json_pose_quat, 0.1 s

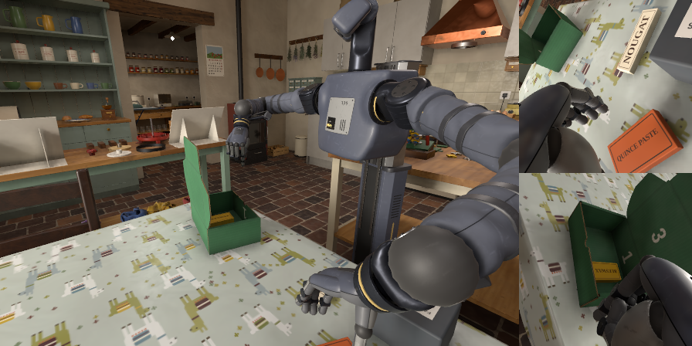R 401 -192 166, 0 0 -100, 54 84 0, 0, tips 21 44 80, 18 47 124, 6 43 75, -10 40 66, -22 39 60. L 479 482 76, 21 -3 -98, 13 99 0, 84, tips 15 3 124, 21 -96 125, 4 -96 126, -12 -97 122, -28 -97 106. Base. Camera 699 728 433, -35 -88 -30, -93 38 -1
{"right": {"position": [0.401, -0.192, 0.166], "rotation": [0.001, 0.279, 0.960, 0.001], "gripper": 0.000, "thumb": [0.021, 0.044, 0.080], "index": [0.018, 0.047, 0.124], "middle": [0.006, 0.043, 0.075], "ring": [-0.010, 0.040, 0.066], "little": [-0.022, 0.039, 0.060]}, "left": {"position": [0.479, 0.482, 0.076], "rotation": [0.105, 0.065, 0.992, -0.008], "gripper": 0.084, "thumb": [0.015, 0.003, 0.124], "index": [0.021, -0.096, 0.125], "middle": [0.004, -0.096, 0.126], "ring": [-0.012, -0.097, 0.122], "little": [-0.028, -0.097, 0.106]}, "base": [0.000, 0.000, 0.000]}

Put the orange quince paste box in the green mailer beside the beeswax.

{"right": {"thumb": [0.021, 0.044, 0.081], "index": [0.017, 0.048, 0.124], "middle": [0.007, 0.044, 0.075], "little": [-0.022, 0.038, 0.061]}, "left": {"position": [0.479, 0.481, 0.075], "rotation": [0.105, 0.064, 0.992, -0.005], "thumb": [0.015, 0.002, 0.124]}}
